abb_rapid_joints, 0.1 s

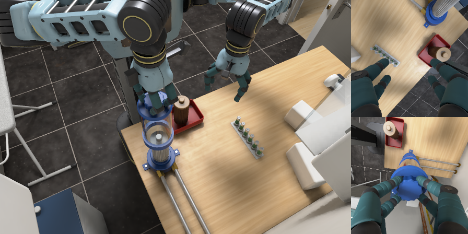R joints 135 24 -108 71 -52 106 -144, 481 -131 373, 0 -1 -100, 99 16 0, 23, tips 18 -20 130, 19 20 130, -19 22 130, -19 -20 130. L joints 106 38 -81 101 -76 97 -77, 460 100 253, 10 -13 -99, -80 -60 0, 74, tips 19 45 131, 19 -45 131, -19 -45 131, -19 45 131. Torso joints 727. Base. Camera 786 -240 830, -45 25 -86, 47 88 1
T_ROB_R: MoveAbsJ [135.4,23.8,-107.8,70.7,-52.2,105.8,-143.8], vmax, fine, tool0;
T_ROB_R: g_MoveTo 23.1;
T_ROB_R: Set_thumb [18.5,-19.7,130.2];
T_ROB_R: Set_index [18.6,19.7,130.5];
T_ROB_R: Set_middle [-18.6,21.7,130.3];
T_ROB_R: Set_ring [-18.6,-20.4,130.2];
T_ROB_L: MoveAbsJ [105.6,37.5,-80.7,100.8,-76.2,96.9,-76.8], vmax, fine, tool0;
T_ROB_L: g_MoveTo 74.4;
T_ROB_L: Set_thumb [19.2,45.4,130.5];
T_ROB_L: Set_index [18.6,-45.2,131.2];
T_ROB_L: Set_middle [-18.6,-45.4,131.4];
T_ROB_L: Set_ring [-18.6,45.0,131.2];
Set_torso [727.1];
Set_base [0.0,0.0,0.0];

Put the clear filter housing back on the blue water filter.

T_ROB_R: MoveAbsJ [132.7,27.6,-109.5,80.3,-54.2,98.4,-140.8], vmax, fine, tool0;
T_ROB_R: g_MoveTo 8.3;
T_ROB_R: Set_thumb [17.0,2.5,121.2];
T_ROB_R: Set_index [21.6,-17.3,108.5];
T_ROB_R: Set_middle [-15.6,-16.3,109.3];
T_ROB_R: Set_ring [-15.6,18.5,106.2];
T_ROB_L: MoveAbsJ [105.7,37.9,-80.8,100.8,-76.1,97.4,-77.2], vmax, fine, tool0;
T_ROB_L: g_MoveTo 74.8;
T_ROB_L: Set_thumb [19.1,45.6,130.5];
T_ROB_L: Set_index [18.6,-45.4,131.0];
T_ROB_L: Set_middle [-18.6,-45.8,131.1];
T_ROB_L: Set_ring [-18.6,44.8,131.2];
Set_base [0.0,-0.1,0.0];
